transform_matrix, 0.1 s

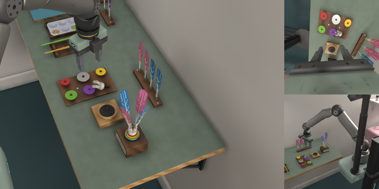R 458 356 1006, -1 0 -100, 94 35 -1, 59. Camera 222 -488 1873, 30 58 -76, 92 -40 5
matrix: -0.345 0.939 -0.006 0.458 0.939 0.345 -0.002 0.356 0.000 -0.006 -1.000 1.006; gripper: 0.059

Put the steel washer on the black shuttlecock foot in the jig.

matrix: -0.220 0.976 0.003 0.458 0.976 0.220 -0.002 0.398 -0.003 0.002 -1.000 0.973
